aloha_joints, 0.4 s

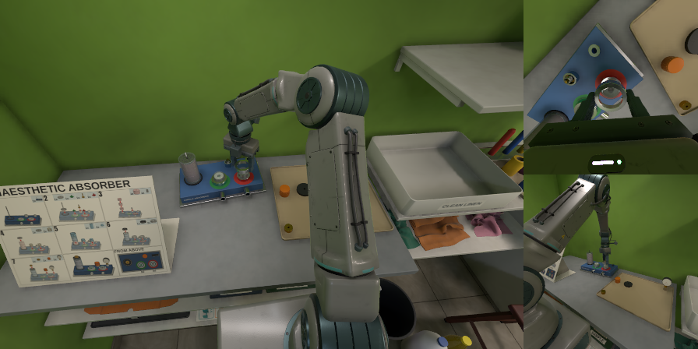R joints 10 44 32 89 -27 54 -114, 618 117 112, 0 0 -100, -57 -82 0, 56. Torso joints 592. Base. Camera 2 139 723, 67 -10 -73, -15 -99 0
[0.167, 0.776, 0.564, 1.553, -0.474, 0.951, -1.984, 0.51, 0.592, 0.000, 0.000, 0.000]

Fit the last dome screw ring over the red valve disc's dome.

[0.165, 0.780, 0.563, 1.553, -0.475, 0.947, -1.980, 0.42, 0.592, 0.000, 0.000, 0.000]
